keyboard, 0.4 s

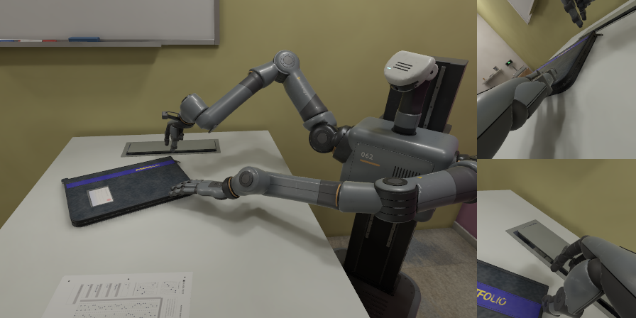R -241 522 1081, -24 97 -6, -38 -4 92, 23, tips 17 20 124, 26 76 125, 6 44 75, -13 40 67. L -103 610 821, -33 94 11, 88 35 -32, 28, tips 58 -103 74, 33 -142 96, 6 -153 101, -22 -144 97. Camera 1349, 1 47 88, 100 -2 0

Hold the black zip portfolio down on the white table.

R> d27 f12 w17 k11 e6 j3 x9 thumb 0 4 0 index 0 -6 0 L> a1 f14 w3
